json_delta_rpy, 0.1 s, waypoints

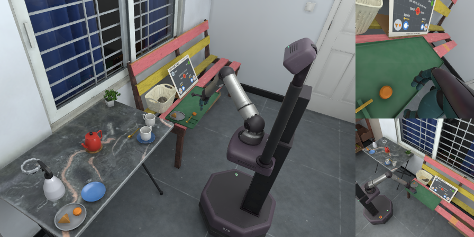R 533 -425 594, 0 0 -100, 40 -92 0, 50, tips 15 14 124, 24 79 125, 6 79 125, -10 41 66, -21 39 59. Base. Camera -5 1182 1771, 33 -71 -62, -88 -47 7

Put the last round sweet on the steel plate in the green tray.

{"arm": {"position": {"x": 41.4, "y": 11.2, "z": -4.6}, "rotation": {"roll": -0.2, "pitch": -0.2, "yaw": 14.9}, "grip": 0.53, "thumb": {"thumb_x": 0.1, "thumb_y": -0.3, "thumb_z": 0.0}, "index": {"index_x": 0.0, "index_y": -0.8, "index_z": 0.0}, "middle": {"middle_x": 0.0, "middle_y": -0.7, "middle_z": 0.0}, "ring": {"ring_x": 0.0, "ring_y": 0.2, "ring_z": 0.0}, "little": {"little_x": 0.2, "little_y": 0.0, "little_z": 0.0}}, "base": {"forward": -0.6, "left": -0.2, "turn_left": 0.0}}
